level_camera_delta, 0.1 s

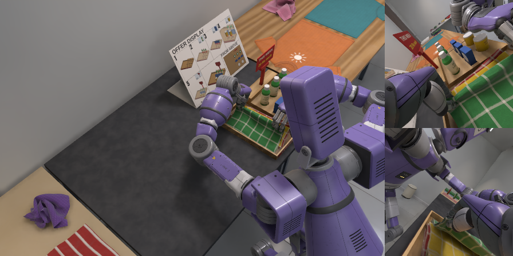R 336 1184 978, -33 87 -38, -57 -50 -65, 0, tips 13 54 121, 22 64 127, 4 65 126, -12 65 122. L 185 1184 1111, 0 100 0, -66 0 -75, 0, tips 16 -30 123, 20 -44 123, 4 -42 123, -12 -47 121. Base. Camera 1256, -2 77 64, 100 3 0

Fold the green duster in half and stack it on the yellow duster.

R506503508500500500500t504513493i499490497m500498499r500499500 L507503507500500500500t501483495i500511495m501502499r500500500 B500500500
